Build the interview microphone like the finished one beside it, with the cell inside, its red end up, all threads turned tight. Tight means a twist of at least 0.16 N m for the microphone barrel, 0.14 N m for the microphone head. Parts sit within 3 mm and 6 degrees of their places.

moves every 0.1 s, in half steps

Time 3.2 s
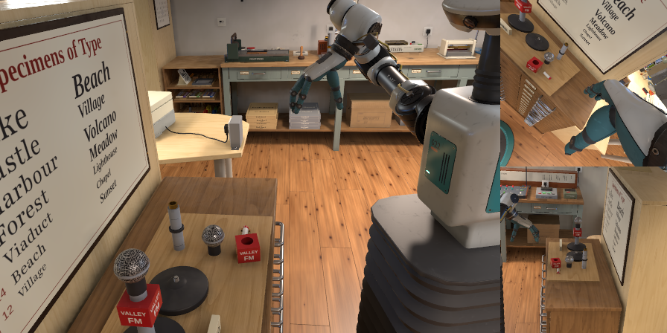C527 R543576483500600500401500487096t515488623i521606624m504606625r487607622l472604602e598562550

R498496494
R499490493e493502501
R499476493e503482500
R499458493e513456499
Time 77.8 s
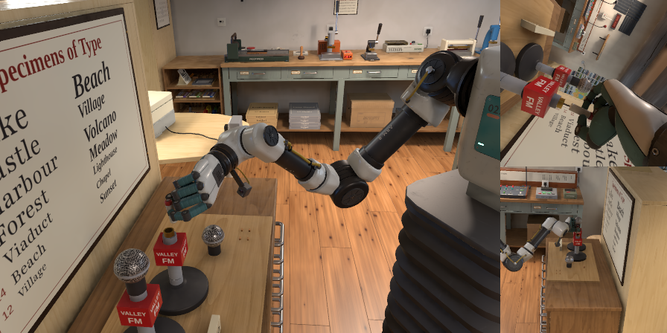C527 R458597398410525465535495406003t518534606i520557608m506545563r490543556l478542550e559620459

R490504482504490526500
R498514491
R503514497
hold
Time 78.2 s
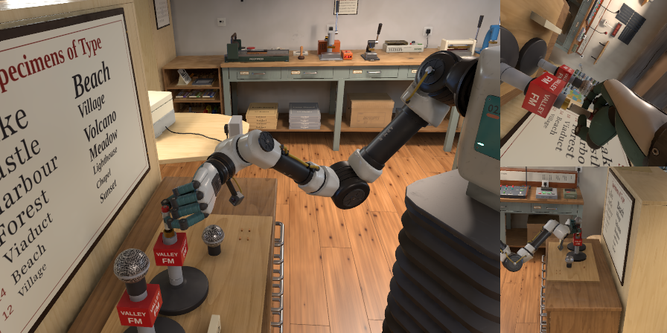C527 R457599396409518463538499407003t518534606i520557608m506545563r490543556l478542550e559620458

hold
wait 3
R506496498
hold
hold
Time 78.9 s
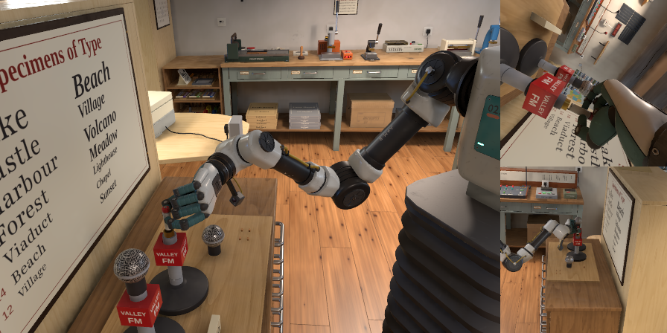C527 R457599396409518463538499407003t518534606i520557608m506545563r490543556l478542550e560620459

hold
hold
R500496500494498500500
R500498500490498498500
R501502502
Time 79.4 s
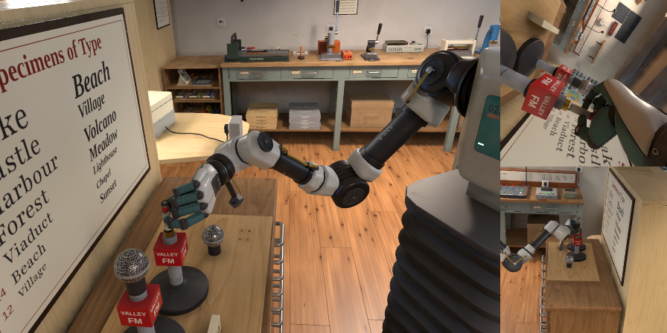C527 R457599396410517461539495408003t518534606i520557608m506545563r490543556l478542550e559620460

R503506500
R502508499
R503508497
R503508497
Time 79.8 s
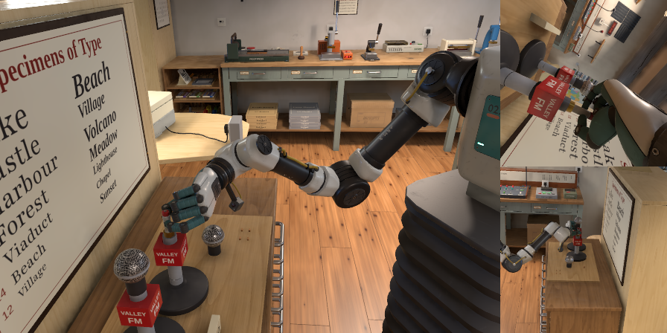C527 R457602396410517461539495408003t518534606i520557608m506545563r490543556l478542550e560621460

R504508499
R503510500
R503510500
R502510499
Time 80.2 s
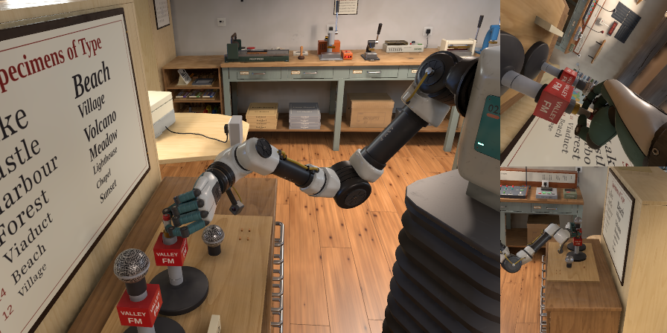C527 R457604396410517461539495408003t518534606i520557608m506545563r490543556l478542550e561621460

R503508497
R503508497
hold
hold
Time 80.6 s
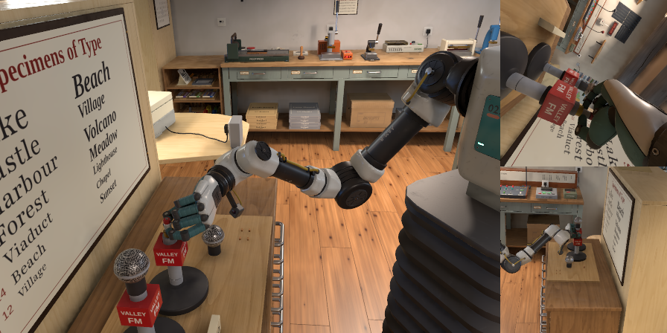C527 R457606396409517461539495408003t518534606i520557608m506545563r490543556l478542550e561621460

Rt502506497i500493496
Rt502504499i500495500m500499501
Rt502495510i498508512m500494513r500500501l500500501
Rt500477518i500528518m498511545r500498504
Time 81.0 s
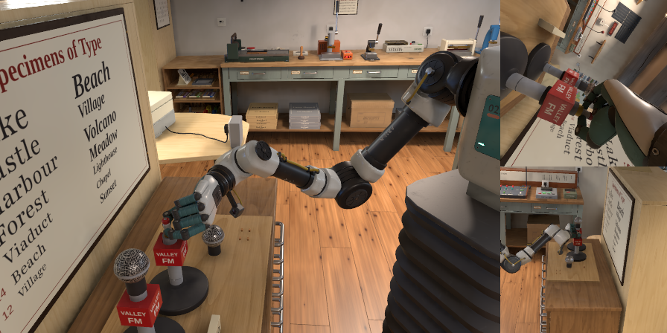C527 R457606396410517461539495408004t518532611i518561616m506541569r490543556l478542551e561621460

Rt496462517i503544514m499541559r500499503l501499503
Rt497461508i505536505m500560547r500499506l500499505
Rt499475500i505519499m500549522r500499504l501498507
Rt500489498i503507498m501525503
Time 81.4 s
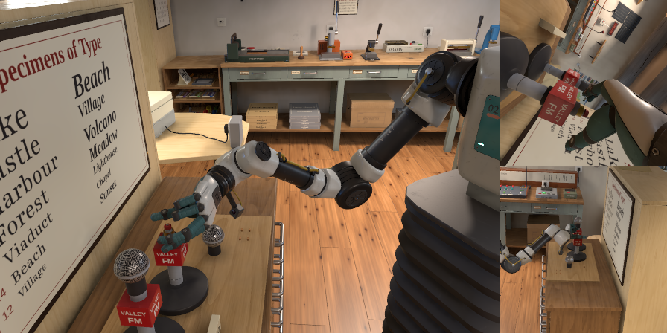C527 R456606396410517461539495408093t516491624i522600626m505596625r490541562l478540557e561621460

Rt500496499m501513500r500500502l501499503
Rr500500502l500500502
Rl500500501
Rr500500502
R504488499t500504501i500495501m500495500r500499502
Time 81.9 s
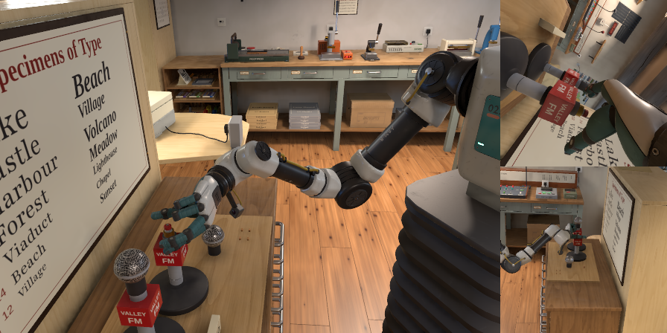C527 R457606396410517461539495408096t515488623i523605624m506606625r490541564l479539559e561621460

R504470499m500495500
R505452503500502497500t499505501i500495501m500497500
R507440508502504490500t499507502i500497501m500496500r500500499l500500499
R513448515504506478500t499506500i500496500m500495500r499500500l500499500
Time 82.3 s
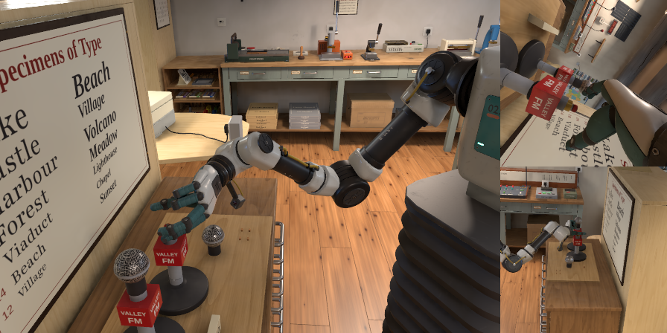C527 R457599397410520462537494407092t515494625i523600626m506601625r490540566l479539559e559620460

R519470525507508465500t500504500
R525496534509510455500t500504500i500496500m500499500r500500501l500500501
R526508539511512448500i500499500m500497500r500500499l501500500
R524514540512514447500t500502500i500498500m500497500r501500500
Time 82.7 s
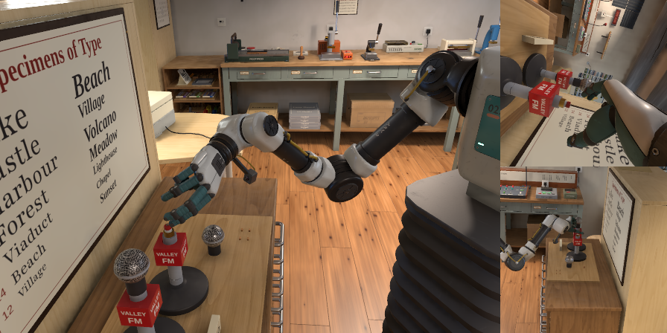C527 R460597403415542468531490405083t515499625i523595626m506597625r490540566l478539560e556617463

R526516539512514447500t500502499i500497499m500495500
R524516537511512445500m500495500
R523516538511512445500t500503500i501497500m500496500
R523516538511512445500t500504500i500498500r499500500
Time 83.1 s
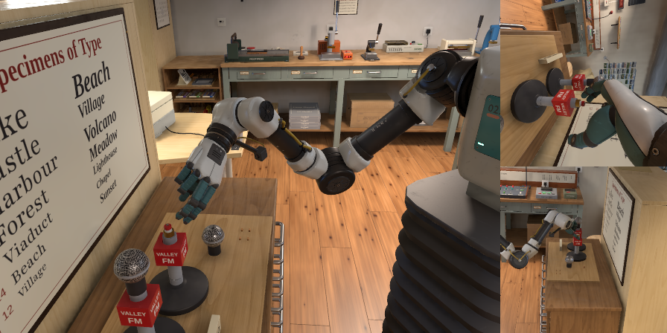C527 R466603412437575481517489402075t515502624i523592625m506591625r491540566l479539559e551612465

R523518538512514447500t500510501i500495501m500495500r499501498l500501498
R523518538511512448500t500502500i500499500m500499500r499500500l500501500
R521518540511512448500t500499500l500500501
R521520540511512448500r500500501
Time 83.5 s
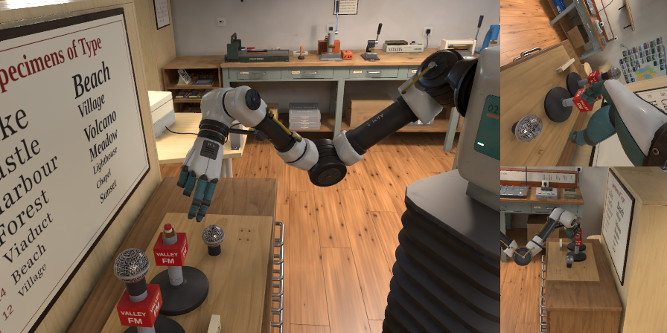C527 R470607419462592490506492401066t515508625i523589626m506588625r490540565l479540559e546607467

R520524538512512447500
R518534532510512454500
R513546524508508467500
R509552513504504480500
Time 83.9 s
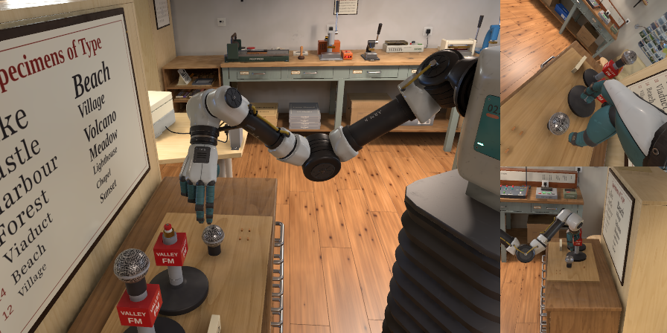C527 R475614427493600498497498400070t515505625i524590625m506589625r490540566l479539560e543604466

R507548505502502490500
R506532500
hold
hold
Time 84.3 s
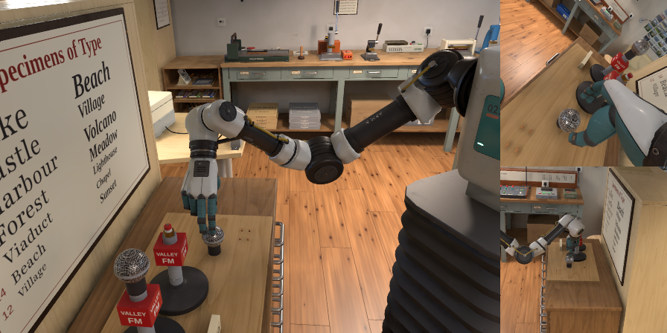C527 R476623428500600500495500400070t515505625i524590625m506589625r490540566l479539560e545606466

R502496499
hold
R502498499t500501500i500498500m500498500
R503510500t500504500l500500499
R503526500t500502500i500497500m500497500l500500499
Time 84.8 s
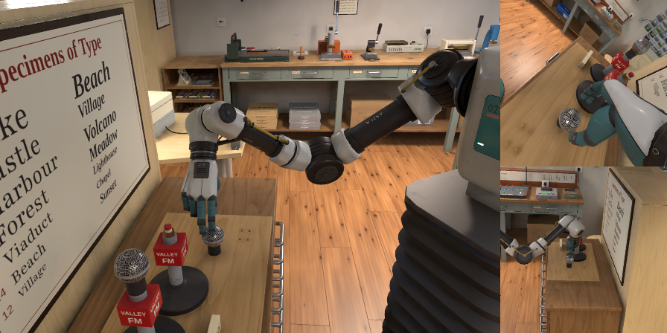C527 R475624428500600500495500400067t515506625i524588625m506588625r490540566l479539559e545606466

R503538500t500504500i500495500m500495500l501500500
R502538499t500504500m500495500
R502536499i500495500m500495500
R503530497t500503500i500495500m500495500
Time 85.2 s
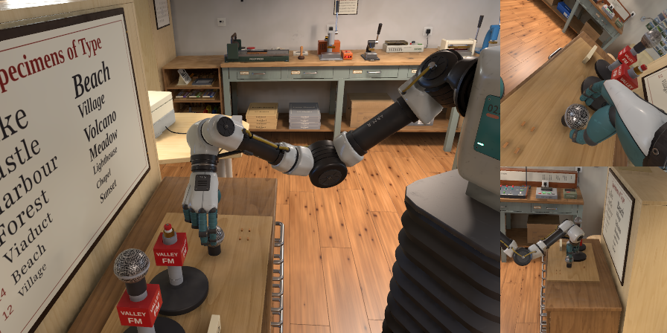C527 R475632428500600500495500400057t515510625i524583625m506582625r490540566l479539560e547608466

R504518499t500503500i500495500m500495500
Rt500503500i500495500m500495500
Rt500504500i500495500m500495500
Rt500504500i500495500m500495500
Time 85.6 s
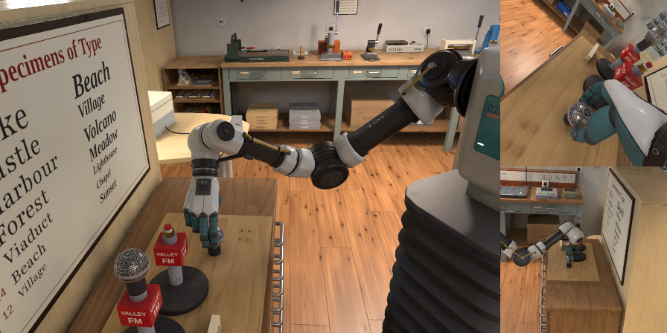C527 R475634428500600500495500400049t515513625i524577625m506577625r490540566l479539560e548609465

Rt500504500i500495500m500495500
Rt500502500i500499500m500499500
Rt501510499i500497500m500497499r500500498l500500498
Rt501517498i499494499m500494498r500500497l500500497
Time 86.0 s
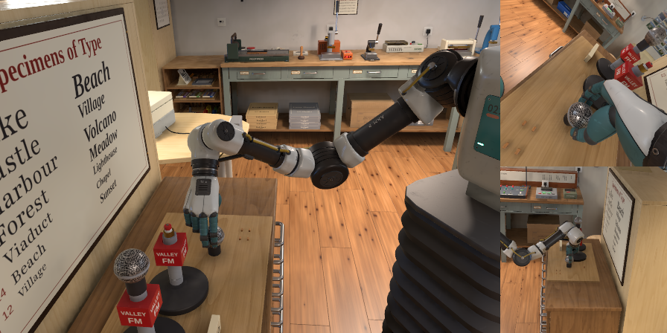C527 R475634428500600500495500400047t515513625i524576626m506575626r490540566l479539559e548609465

Rt501518497i499492498m500492497
Rt501519497i499489498m500489497r500500497l501500497
Rr500500497
R503488497l501501498
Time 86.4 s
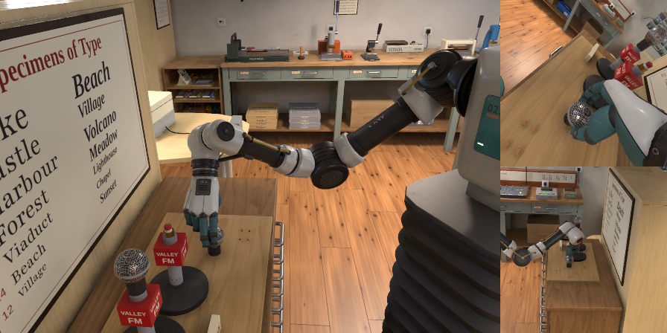C527 R475634429500600500495500400044t516515625i524575625m506574625r490540561l479539555e548609466

R503472497r500500497l500500498
R502450496
R498428491500500503500r500501497l500500498
R492414478499500508500
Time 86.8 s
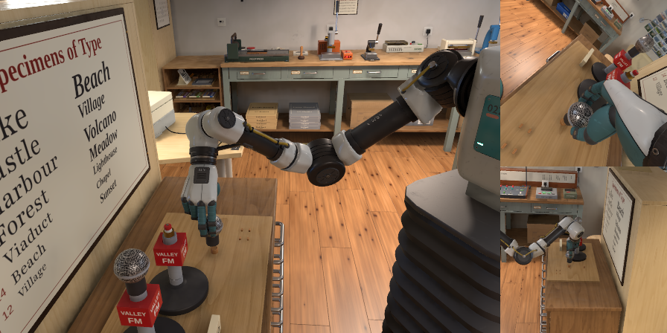C527 R475624428499600500495500400044t516515625i524575625m506574625r490540558l479539553e546607465

R486408462499500514500
R481408448497498518500m500491498r500501498l500501499
R477408440499500520500
R475412437499500517500
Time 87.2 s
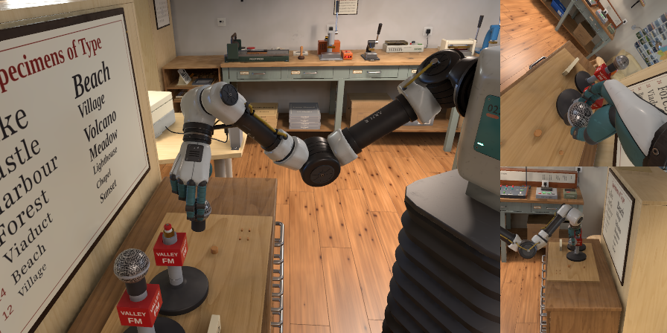C527 R470607418487599498496498400044t516515625i524575625m506574625r490541557l478541552e540602457

R472414434r499501499l500501499
R467418431500500497500
R462422429501500486500
R464432431504500480500
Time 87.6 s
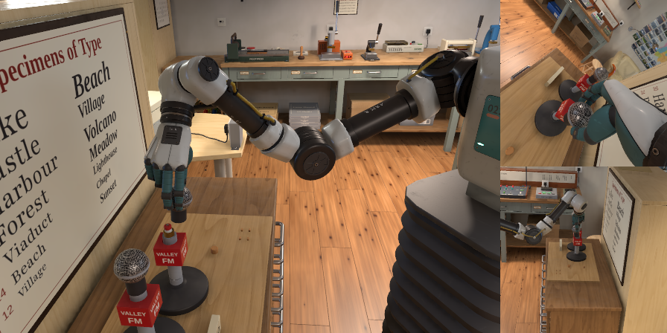C527 R463592404491600499496498400044t516515625i524575625m506574625r490542556l478541551e532588440

R469448440503500482500
R480472456503500485500
R493496477
R501510492
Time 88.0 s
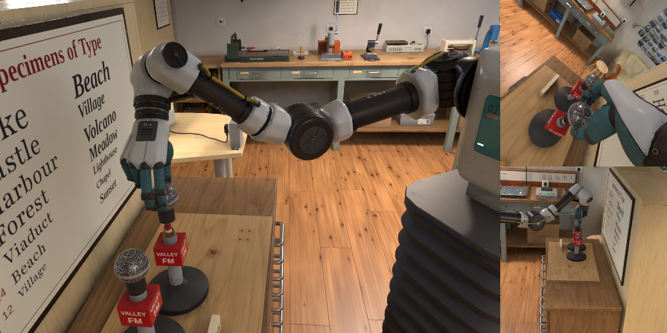C527 R459588397500600500496500400044t516515625i524575625m506574625r490542556l478541551e528571431

hold
hold
hold
hold
hold
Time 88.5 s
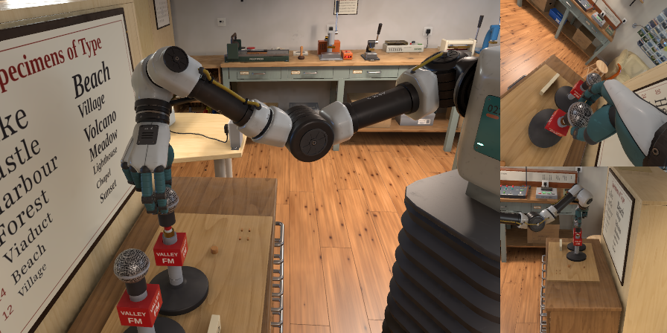C527 R459589397500600500496500400044t516515625i524575625m506574625r490542556l478541551e529573431

R504498499
R504504502
R503512503497500500500
R503516503
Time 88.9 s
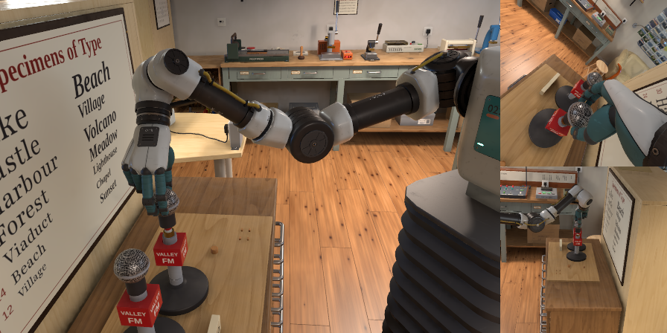C527 R459591397500600500496500400044t516515625i524575625m506574625r490542556l478541551e529574432

R503516500
R504516499
R504516499
R504512499500510500500
